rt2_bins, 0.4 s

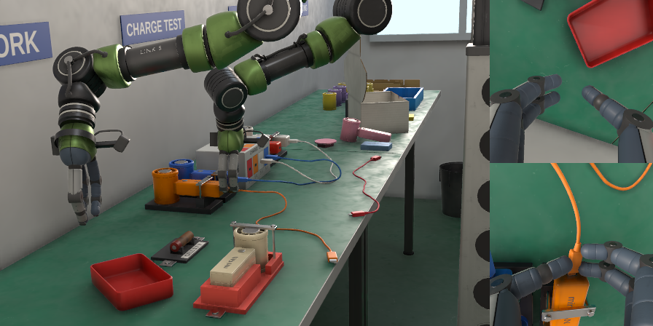R 425 16 843, -3 19 -98, -23 95 19, 7, tips 0 -8 126, 12 18 130, -12 14 131. L 531 410 919, 0 -1 -100, -34 94 -1, 24, tips 0 21 146, 12 -20 146, -12 -21 147. Base. Camera -116 1325 1263, 35 -90 -24, -94 -35 -5

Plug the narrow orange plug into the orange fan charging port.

0 119 129 126 144 129 129 255 128 128 128 128 128 128 128 128 128 129 128 128 128 128 128 205 128 128 128 128 128 128 128 128 128 129 128 128
